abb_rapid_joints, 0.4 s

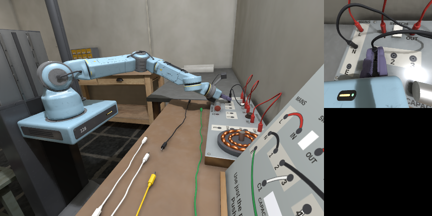R joints -60 86 -70 85 -12 -45 -78, 755 303 51, 85 28 -44, 31 -95 0, 11. Torso joints 514. Base. Camera 693 -494 304, -31 88 -35, 95 31 -7
MoveAbsJ [-60.2,86.0,-69.9,84.9,-12.3,-44.5,-77.6], vmax, fine, tool0;
g_MoveTo 10.6;
Set_torso [513.9];
Set_base [0.0,0.0,0.0];

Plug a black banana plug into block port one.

MoveAbsJ [-60.2,85.9,-69.9,84.9,-12.4,-44.5,-77.6], vmax, fine, tool0;
g_MoveTo 20.7;
Set_base [0.0,-0.1,0.0];
